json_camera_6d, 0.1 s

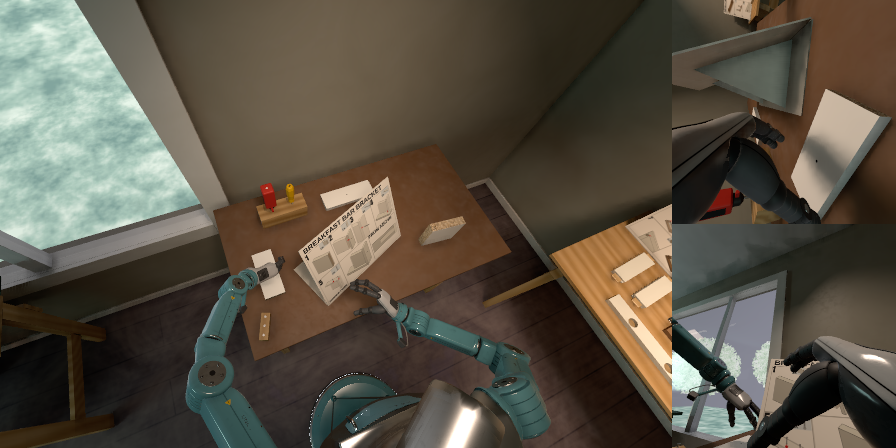R 63 244 992, -97 1 22, -12 -87 -48, 96, tips 15 -10 123, 21 104 125, 5 104 125. L -256 156 1122, -28 -11 96, -92 31 -23, 96, tips 15 10 123, 21 -104 125, 4 -105 125. Base. Camera 1910, 7 -45 -89
{"right": {"position": [0.063, 0.244, 0.992], "rotation": [-0.189, 0.493, -0.849, -0.121, -0.870, -0.478], "gripper": 0.096, "thumb": [0.015, -0.010, 0.123], "index": [0.021, 0.104, 0.125], "middle": [0.005, 0.104, 0.125]}, "left": {"position": [-0.256, 0.156, 1.122], "rotation": [0.268, 0.946, 0.183, -0.923, 0.307, -0.233], "gripper": 0.096, "thumb": [0.015, 0.010, 0.123], "index": [0.021, -0.104, 0.125], "middle": [0.004, -0.105, 0.125]}, "base": [0.000, 0.000, 0.000]}

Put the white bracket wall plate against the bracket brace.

{"right": {"position": [0.063, 0.244, 0.993], "rotation": [-0.189, 0.493, -0.850, -0.121, -0.870, -0.478], "gripper": 0.096, "thumb": [0.015, -0.011, 0.124], "index": [0.021, 0.104, 0.124], "middle": [0.005, 0.104, 0.125]}, "left": {"position": [-0.260, 0.161, 1.142], "rotation": [0.270, 0.945, 0.182, -0.922, 0.308, -0.233], "gripper": 0.086, "thumb": [0.015, -0.003, 0.126], "index": [0.021, -0.095, 0.127], "middle": [0.004, -0.100, 0.126]}, "base": [0.000, 0.000, 0.000]}
